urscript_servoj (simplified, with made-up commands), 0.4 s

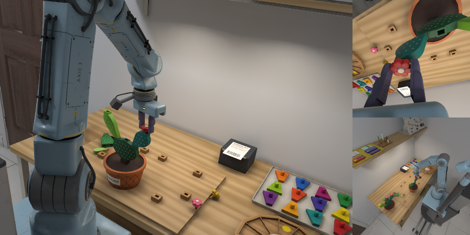R joints -33 7 -28 128 -13 54 2, 397 36 1011, -1 -4 -100, 19 98 -5, 31. Torso joints 491. Camera -291 -461 1439, 79 44 -42, 52 -85 10
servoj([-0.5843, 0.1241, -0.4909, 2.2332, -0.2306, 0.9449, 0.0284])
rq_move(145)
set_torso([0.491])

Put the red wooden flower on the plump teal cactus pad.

servoj([-0.5785, 0.1147, -0.4858, 2.2329, -0.2085, 0.9401, 0.0061])
rq_move(109)
